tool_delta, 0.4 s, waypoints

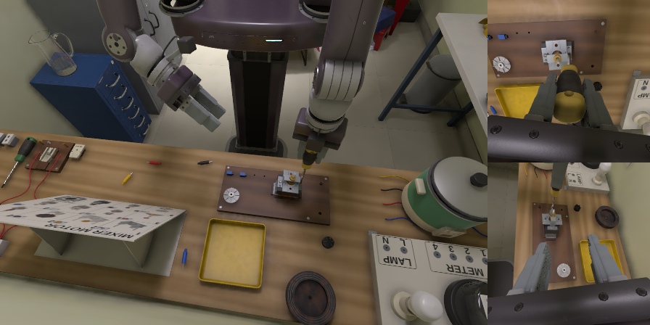R -79 414 354, 70 62 -35, -12 -38 -92, 50. L 139 494 304, 1 100 -1, 93 -1 -36, 33. Base. Camera 738, -3 87 50, 100 4 0

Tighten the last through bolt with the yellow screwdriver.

R500500500 L499501500501501395467 B500500500
